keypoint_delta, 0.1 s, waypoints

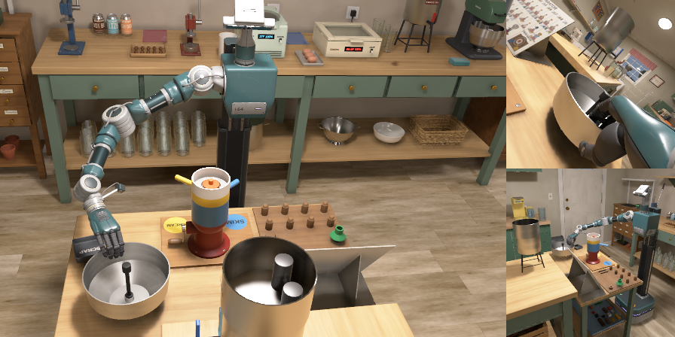R -345 1102 1124, 21 92 -32, 56 -39 -73, 29, tips 15 25 124, 21 69 125, 4 69 125, -12 69 122, -27 72 109. Base. Camera 1209, 4 56 83, 100 -8 0

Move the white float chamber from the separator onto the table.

R497423505487511520518487478t500483500i500517500m500517500r500517500l500517500 B500500500
